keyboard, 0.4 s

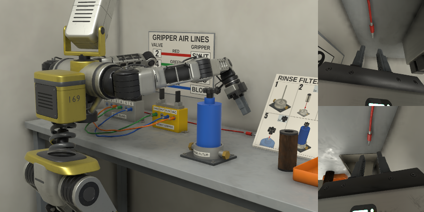R 360 373 1870, 44 87 -24, 47 0 88, 32. L -96 371 2321, -23 87 44, -89 0 -45, 31. Base. Camera 475, 0 18 98, 100 0 0

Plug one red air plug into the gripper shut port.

R> d10 f30 s1 q1 L> d5 f31 w5
